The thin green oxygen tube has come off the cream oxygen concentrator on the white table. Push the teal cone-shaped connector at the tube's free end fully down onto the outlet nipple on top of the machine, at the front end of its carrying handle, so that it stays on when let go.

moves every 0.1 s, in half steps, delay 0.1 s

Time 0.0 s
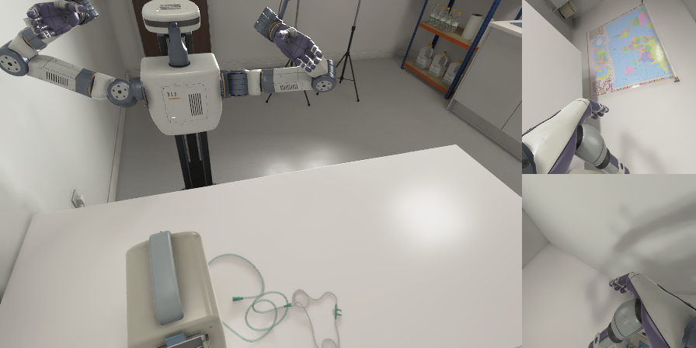C543 R378554444570485430429500429096t515488623i521606624m504606625r487607622l472604602e293604496 L526569447489483402409462517096t515512623i521394624m504394625r487393622l472396602e563622522

hold
Lm500502500
Li498500500m500519499r500511501l500502501
Li496500500m500544485r500542494l502524507
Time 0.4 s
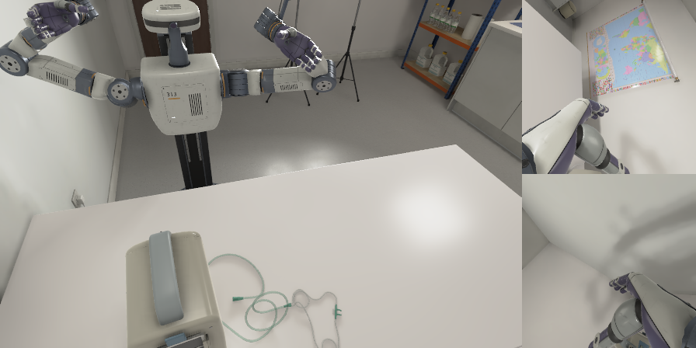C543 R378554444570485430429500429096t515488623i521606624m504606625r487607622l472604602e293604496 L526569447489483402409462517096t515512623i521394624m504395625r487393622l472396602e563622522

Li495500500m502555462r502564467l506554496
Lm502541456r503551448l507561468
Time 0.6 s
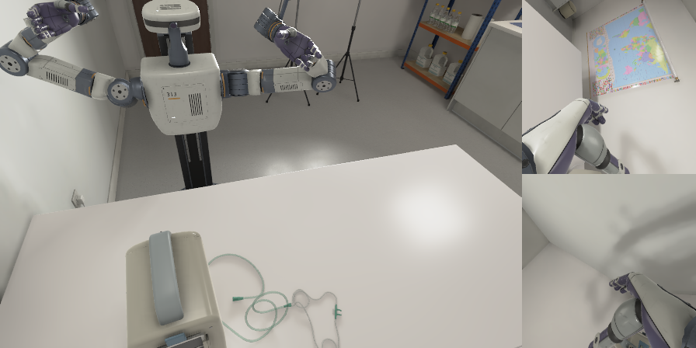C543 R378554444570485430429500429096t515488623i521606624m504606625r487607622l472604602e293604496 L526569447489483402409462517086t515512623i518395624m504427618r487422620l473410608e563622522

Li498500500m502518469l505539455
Lr501504479l501511465
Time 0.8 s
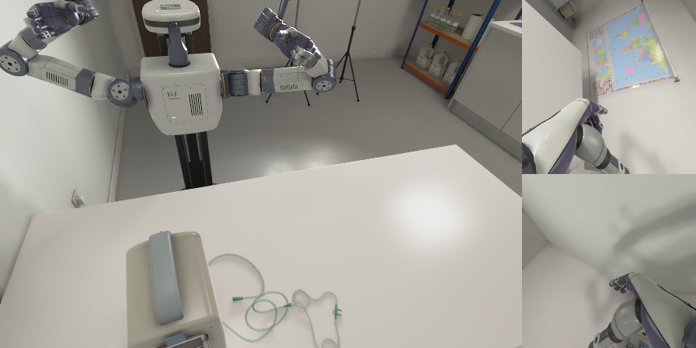C543 R378554444570485430429500429096t515488623i521606624m504606625r487607622l472604602e293604496 L526569447489483402409462517072t515512623i516396624m506454585r490460581l478458587e563622522

Lm500501493l500499483
Lr500500495
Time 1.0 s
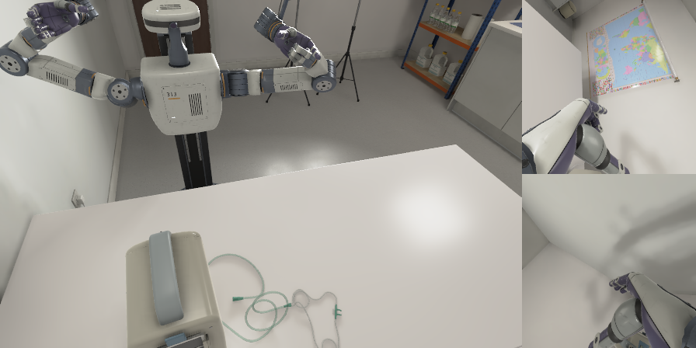C543 R378554444570485430429500429096t515488623i521606624m504606625r487607622l472604602e293604496 L526569447489483402409462517072t515512623i516395624m506456579r490461571l478461564e563622522

B500500494
Lr500499497 B500500479
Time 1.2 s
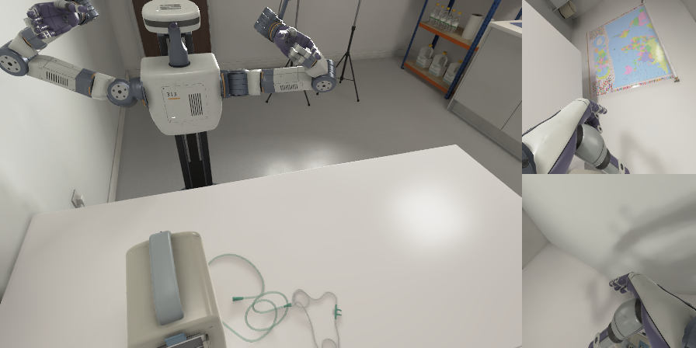C543 R378554444570485430429500430096t515488623i521606624m504606625r487607622l472604602e293604496 L526569447489483402409462517072t515512623i516395624m506456575r490461568l478461561e563622522

B500500462
B500500453
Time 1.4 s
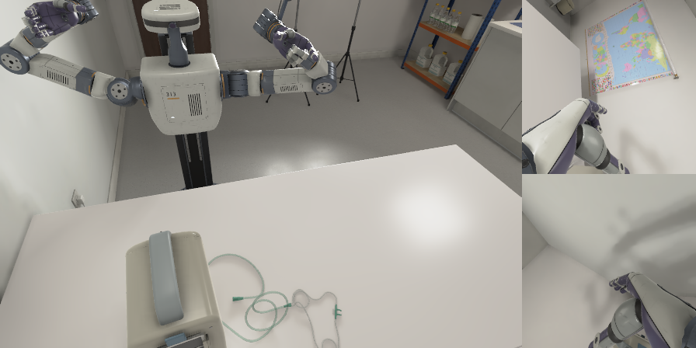C543 R375554446567485427426500432096t515488623i521606624m504606625r487607622l472604602e293604499 L523569443485483403410462520072t515512623i516395624m506457575r490460566l478461560e563622518

B500500455
B500500469
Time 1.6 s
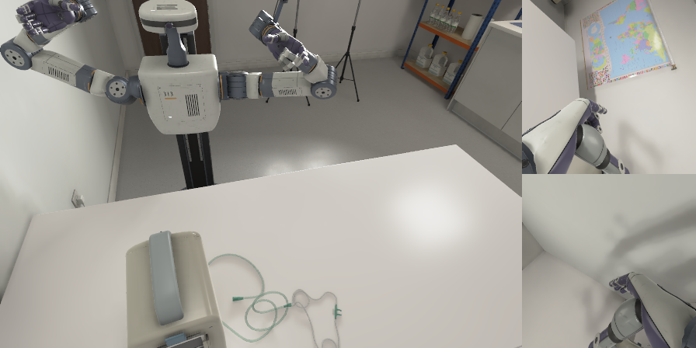C543 R368554449561485423422500438096t515488623i521606624m504606625r487607622l472604602e291604508 L516569436478483404412462527072t515512623i516395624m506457575r490460566l478461560e562622508

hold
hold
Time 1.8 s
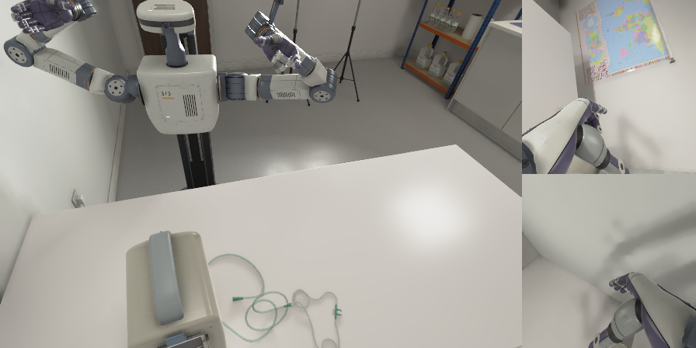C543 R365554451558485420419500441096t515488623i521606624m504606625r487607622l472604602e289604515 L512569432474483405413462530072t515512623i516395624m506457575r490460566l478461560e560622501

hold
hold
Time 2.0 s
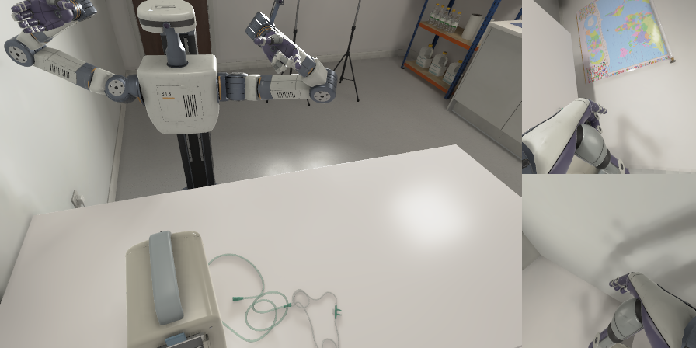C543 R365554451559485420419500441096t515488623i521606624m504606625r487607622l472604602e289604516 L513569433475483405413462530072t515512623i516395624m506457575r490460566l478461560e560622500

hold
hold
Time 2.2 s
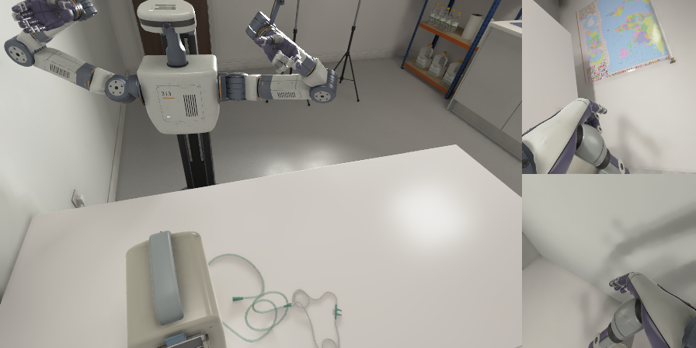C543 R366554451559485420419500441096t515488623i521606624m504606625r487607622l472604602e289604515 L513569433475483405413462530072t515512623i516395624m506457575r490460566l478461560e560622501

hold
L499512494503502492500t500498501i500502501
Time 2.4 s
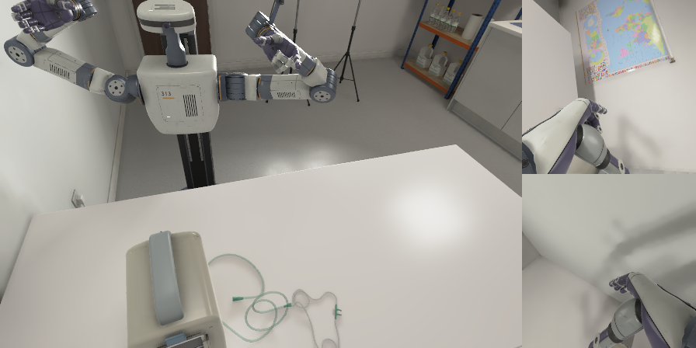C543 R365554451559485420419500441096t515488623i521606624m504606625r487607622l472604602e289604515 L512569433475483405413462530072t515512623i516395624m506457575r490460566l478461560e560622501

L496524485504506484500t500488501i500511501
L491538475507510477500i500511501
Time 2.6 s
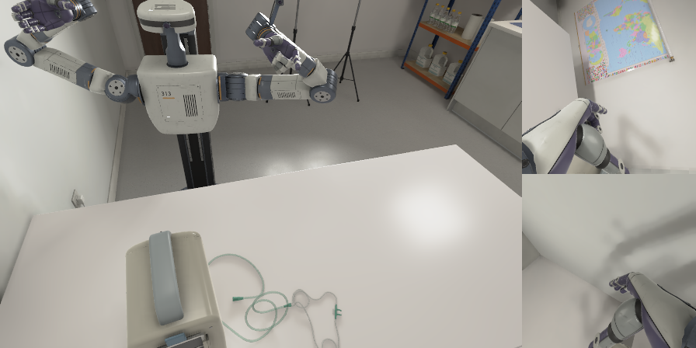C543 R365554451559485420419500441096t515488623i521606624m504606625r487607622l472604602e289604515 L512570432473485405412465531070t515511623i516396624m506457575r490460566l478461560e560622501

L490548468510514469500t500487501i500512499
L489554464511516465500i499513489
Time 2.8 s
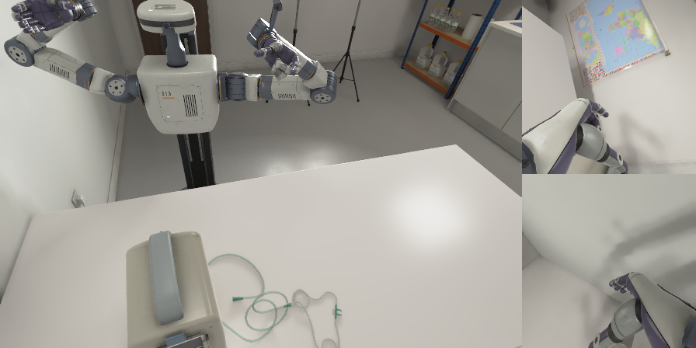C543 R365554451559485420419500441096t515488623i521606624m504606625r487607622l472604602e289604515 L511575429468490406410472533055t515501626i516406625m506457575r490460566l478461560e561625503

L489556464511516463500t500496498i500515483
L487556464511514465500t500494493i501511485
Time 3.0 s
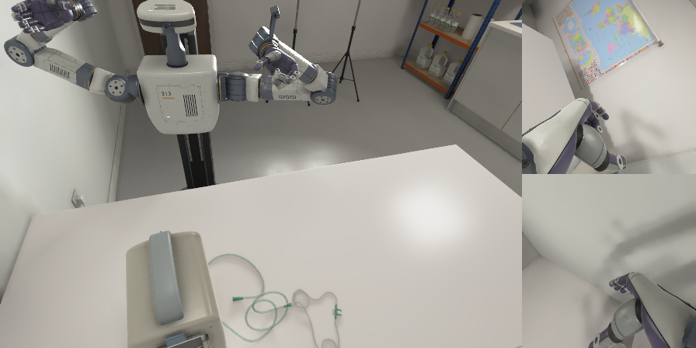C543 R365554451559485420419500441096t515488623i521606624m504606625r487607622l472604602e289604515 L510581425462498407409482538046t515497625i515416619m506457575r490460566l478461560e562627506

L487556464511514465500t500490485i501509492
L487556464513516463500t500490484i501510498
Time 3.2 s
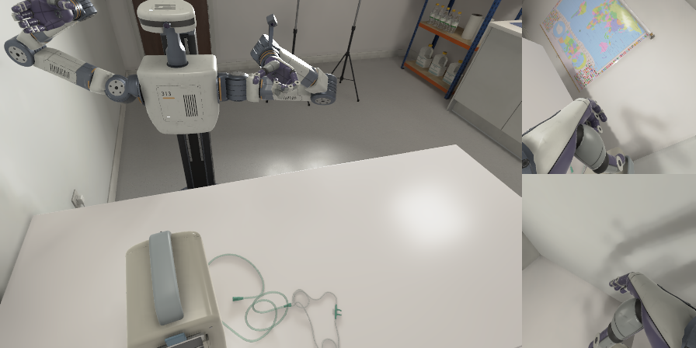C543 R365554451559485420419500441096t515488623i521606624m504606625r487607622l472604602e289604515 L509585423459505409409489540040t515494623i516422610m506457575r490460566l478461560e563629508

L489554464511516463500t501490488i501505500
L487554464511514465500t501490495i501505500
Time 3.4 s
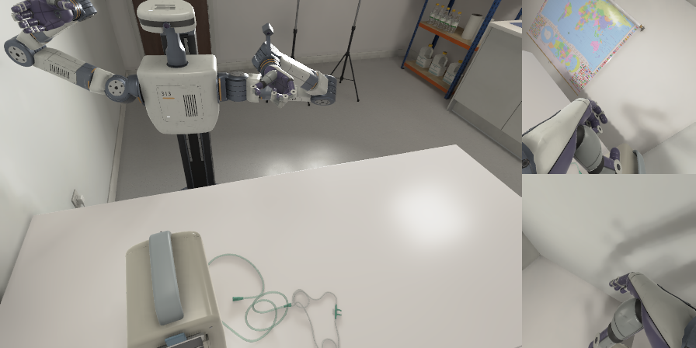C543 R365554451559485420419500441096t515488623i521606624m504606625r487607622l472604602e289604515 L507591419455514412411499545029t516486612i517427608m506457575r490460566l478461560e563631509

L485554464511514465500t501490498i500504500
L485554464511514465500t500497499i500502499l500500499
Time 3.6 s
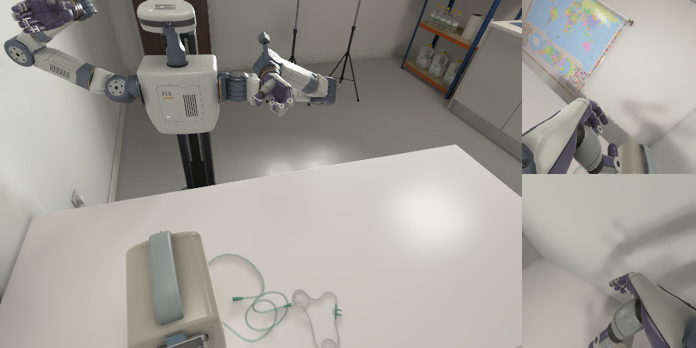C543 R365554451559485420419500441096t515488623i521606624m504606625r487607622l472604602e289604515 L505599414453526416415511551020t516479607i517431608m506457575r490460566l478461560e563632510

L487554464511514465500t500495498i501507497m500500497r500500498l501500498
L487554464513516465500t500499500i500501500m501500500r500500499l501500500
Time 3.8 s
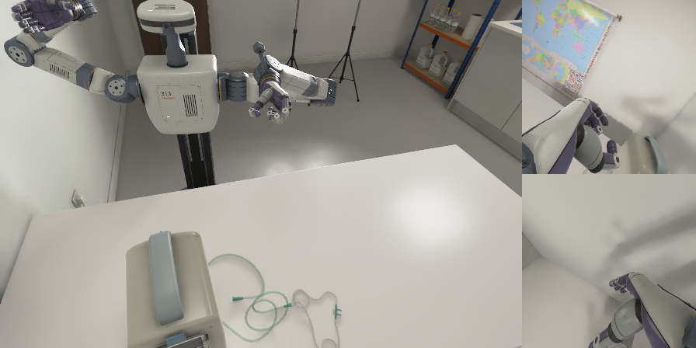C543 R365554451559485420419500441096t515488623i521606624m504606625r487607622l472604602e289604515 L504605411452535419419519556016t517476606i517433607m506457574r490460566l478461560e563633509

L485554464513516465500t501497500
L485554462511514465500i500501500m500500501
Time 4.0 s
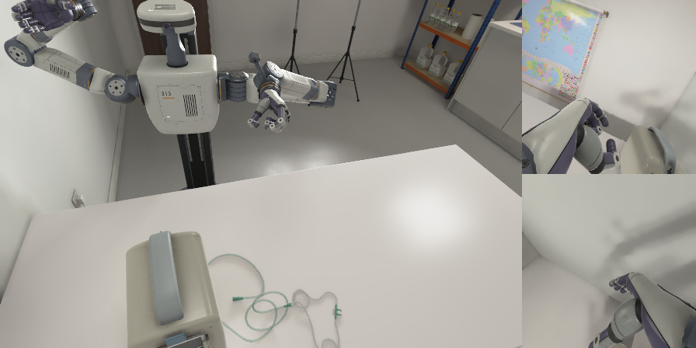C543 R365554451559485420419500441096t515488623i521606624m504606625r487607622l472604602e289604515 L502611407453545424425526562013t517474606i518435607m506457573r490460565l479461559e563634507

L483556461511514463500t501492498i502508497m500500498r500499498l500500498e493500475
L485556464511514463500t500499500i500502500m499500500r500500501l500500499
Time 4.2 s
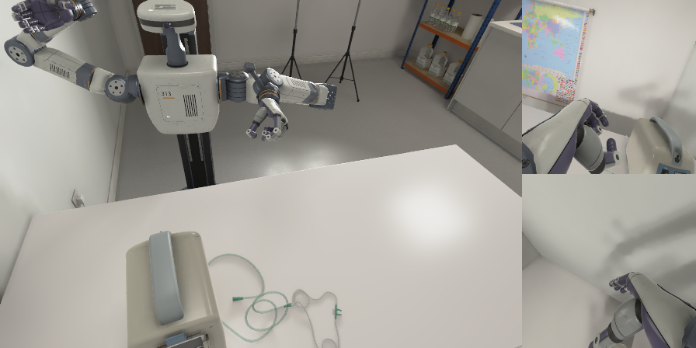C543 R365554451559485420419500441096t515488623i521606624m504606625r487607622l472604602e289604515 L501615404455551427431531565013t517473606i517434607m507457574r490460566l479461560e563635505

L485554464511514465500i499497501r500500501l500500501
L483554463511514465500l500500501
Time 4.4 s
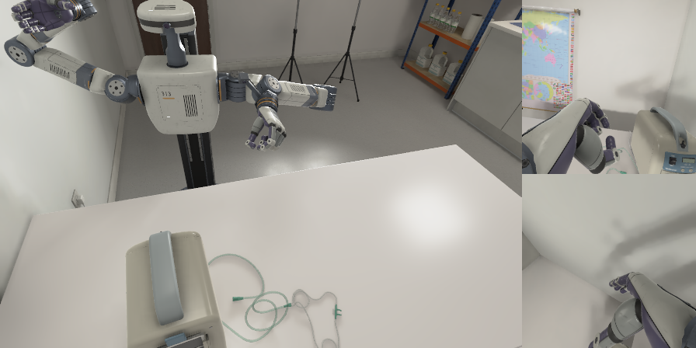C543 R365554451559485420419500441096t515488623i521606624m504606625r487607622l472604602e290604515 L500621400458560432439537570006t518469605i519439606m506457573r490460565l479461558e562635502

L483554463511516465500
L483556463511514465500
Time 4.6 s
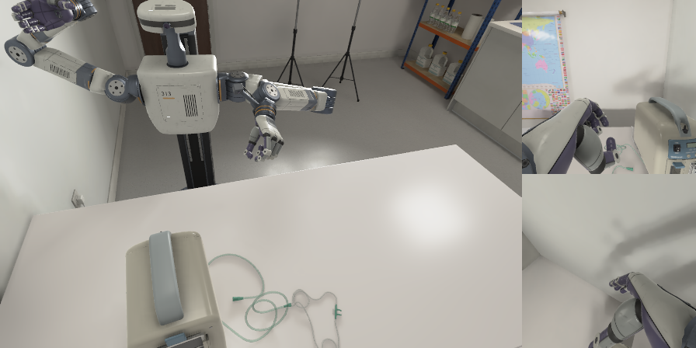C543 R365554451559485420419500441096t515488623i521606624m504606625r487607622l472604602e290604515 L498629396464570438450542576011t517472606i517434607m506457574r490460566l479461560e561635498

L483556463511514465500
L483556463511514465500
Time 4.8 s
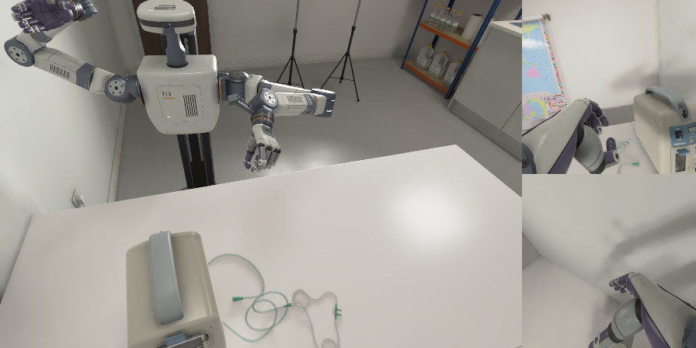C543 R365554451559485420419500441096t515488623i521606624m504606625r487607622l472604602e290604515 L496635392470576442459544580012t517472606i517434607m506457574r490460566l479461559e560636495

L483556461511516465500
L483556463511514465500
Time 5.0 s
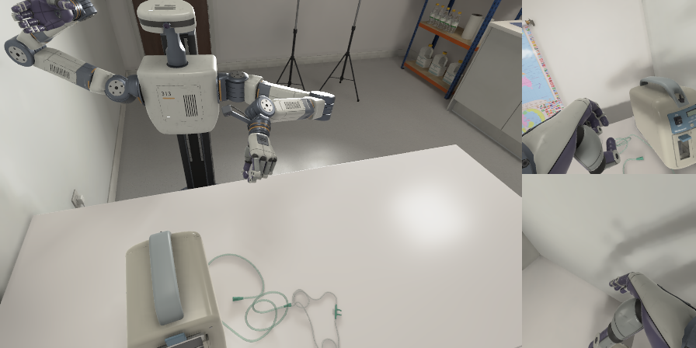C543 R365554451559485420419500441096t515488623i521606624m504606625r487607622l472604602e290604515 L495641389477582447469545584012t517472606i517434607m506457574r490460566l479461559e558637490

L481556463511514463500
L481556463511514463500
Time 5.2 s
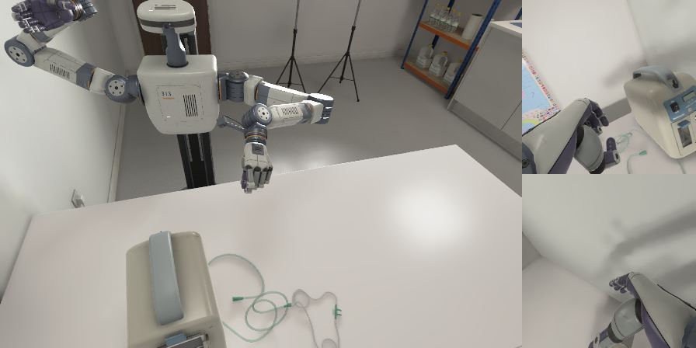C543 R365554451559485420419500441096t515488623i521606624m504606625r487607622l472604602e290604515 L494647385485586452479545587012t517472606i517434607m506457574r490460566l479461559e556637486

L481556463511514465500
L486546470508512473500
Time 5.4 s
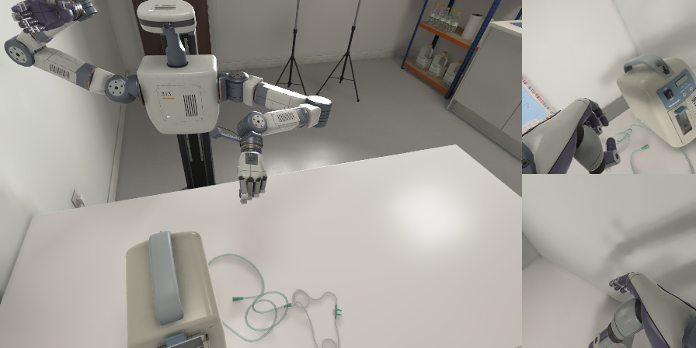C543 R365554451559485420419500441096t515488623i521606624m504606625r487607622l472604602e290604516 L492653381494590456490543589012t517472606i517434607m506457574r490460566l479461559e554637481

L491534479507508481500
L495518491504504488500
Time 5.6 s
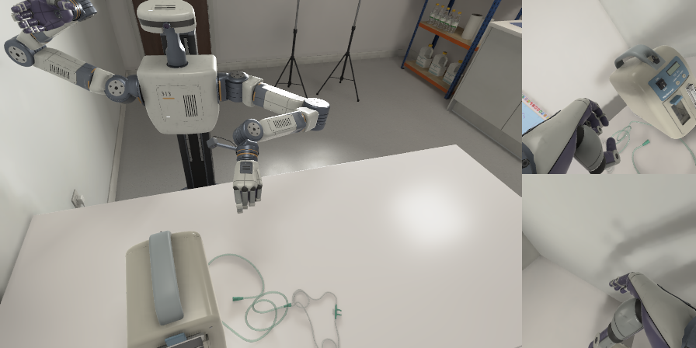C543 R365554451559485420419500441096t515488623i521606624m504606625r487607622l472604602e290604516 L491657378501591458498542591012t517472606i517434607m506457574r490460566l479461559e551638477

hold
hold
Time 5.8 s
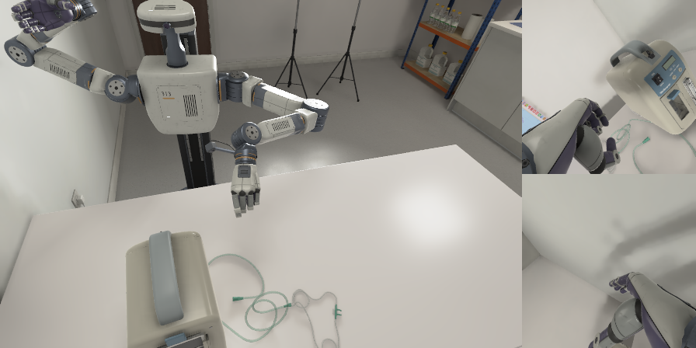C543 R365554451559485420419500441096t515488623i521606624m504606625r487607622l472604602e290604516 L490659378503591460500540591012t517472606i517434607m506457574r490460566l479461559e550638475

hold
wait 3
L498532484504500501500
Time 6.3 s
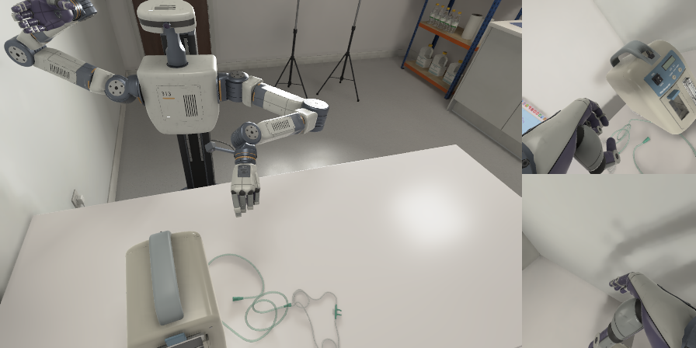C543 R365554451559485420419500441096t515488623i521606624m504606625r487607622l472604602e289604515 L490659378503591459500541591012t517472606i517434607m506457574r490460566l479461559e550638475

L497566465508500501500
L496592457512500502500
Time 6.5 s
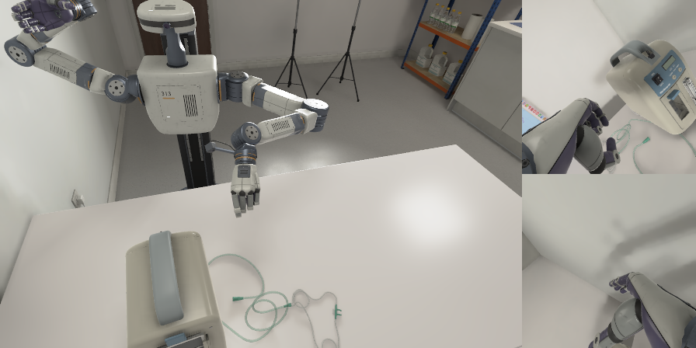C543 R365554451559485420419500441096t515488623i521606624m504606625r487607622l472604602e290604515 L490660377503592460500540592012t517472606i517434607m506457574r490460566l479461559e550639475

L494598457512500502500
L493600461512500502500e474526470
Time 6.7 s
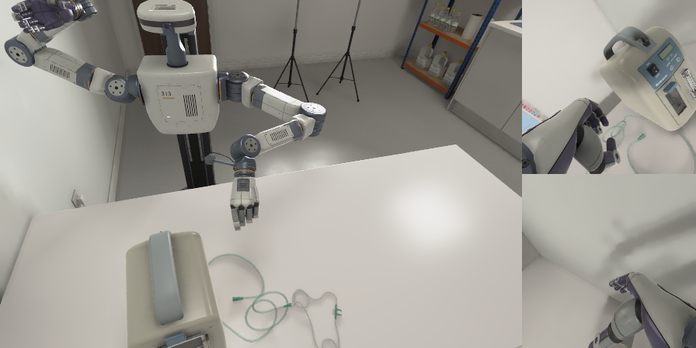C543 R365554451559485420419500441096t515488623i521606624m504606625r487607622l472604602e290604515 L490670372503593464500536593012t517472606i517434607m506457574r490460566l479461559e547642472

L492602458514500502500e468528467
L494600455514500502500
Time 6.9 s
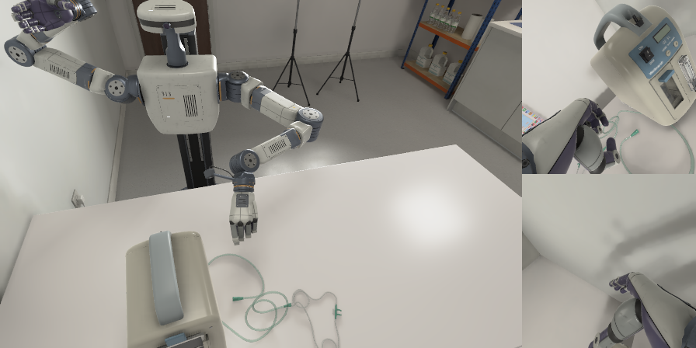C543 R365554451559485420419500441096t515488623i521606624m504606625r487607622l472604602e290605516 L489681368502595469499531595012t517472606i517434607m506457574r490460566l479461559e545645469

L495602449512500502500
L500598439512500500500
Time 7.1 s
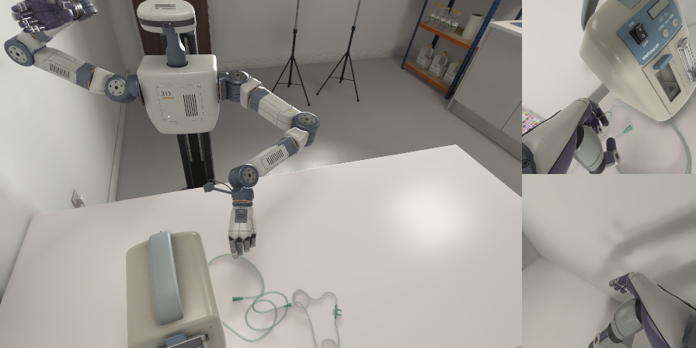C543 R365553451559485420419500441096t515488623i521606624m504606625r487607622l472604602e289604515 L488691364501596474499526596012t517472606i517434607m506457574r490460566l479461559e541648465

L506590432512500500500
L510576433512500502500
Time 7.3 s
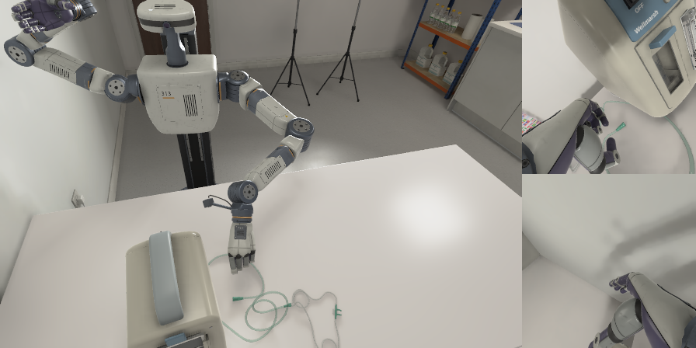C543 R365554451559485420419500441096t515488623i521606624m504606625r487607622l472604602e289604515 L488701358501598478499522598012t517472606i517434607m506457574r490460566l479461559e536652461

L511564437510500501500
L511540451506500501500
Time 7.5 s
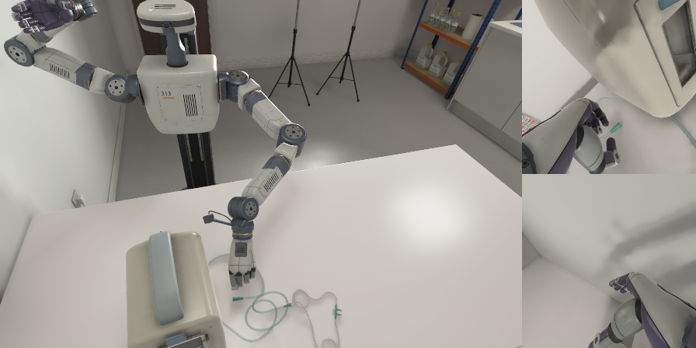C543 R365554451559485420419500441096t515488623i521606624m504606625r487607622l472604602e289604515 L489710351500599483499517599012t517472606i517434607m506457574r490460566l479461559e529654456

L509520467
L506506483500500500500
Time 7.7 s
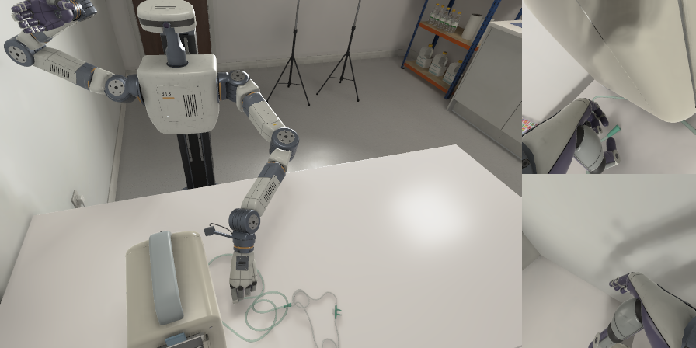C543 R365554451558485420419500441096t515488623i521606624m504606625r487607622l472604602e289604515 L490715346500599486499514599012t517472606i517434607m506457574r490460566l479461559e523656452

hold
hold
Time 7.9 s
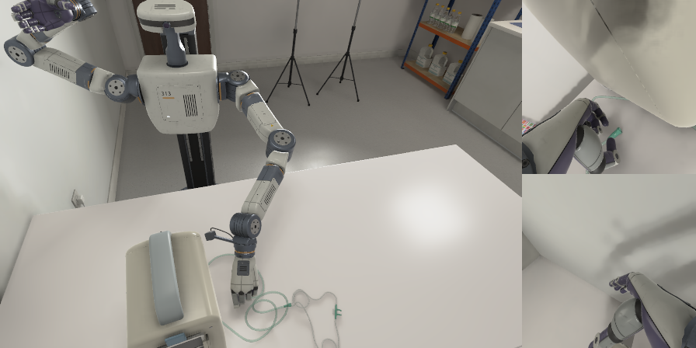C543 R365554451559485420419500441096t515488623i521606624m504606625r487607622l472604602e289604515 L491716344500599486499514599012t517472606i517434607m506457574r490460566l479461559e521656451

hold
hold
